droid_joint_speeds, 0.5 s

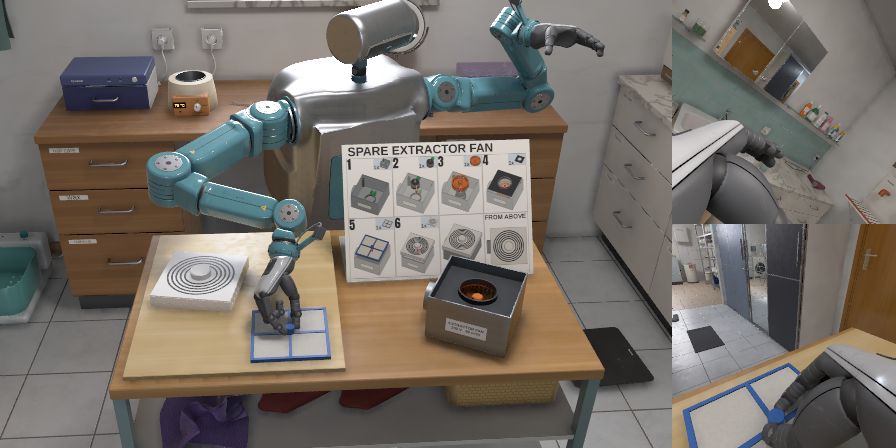R joints 91 71 -91 120 29 -84 149, 569 -395 912, 62 14 -78, 21 -98 0, 4, tips 15 34 124, 15 61 125, 6 44 71. L joints 36 78 45 141 63 -92 128, 404 389 1309, 91 -40 -11, -41 -91 -5, 96, tips 15 12 123, 21 -106 124, 4 -106 125. Torso joints 223. Base. Camera 1605 -817 1818, -76 39 -52, 45 89 1

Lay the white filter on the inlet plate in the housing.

[0.19, -0.04, 0.19, 0.06, 0.25, -0.14, -0.27, 1.00, 0.000, 0.000, 0.000, 0.000, 0.000, 0.000, 0.000, 0.000, -0.008, 0.00, 0.00, 0.00, 0.00, 0.00, 0.00, 0.00, 0.00, 0.000, 0.000, 0.000, 0.000, 0.000, 0.000, 0.000, 0.000, 0.000, 0.000, 0.000, 0.000, 0.000]
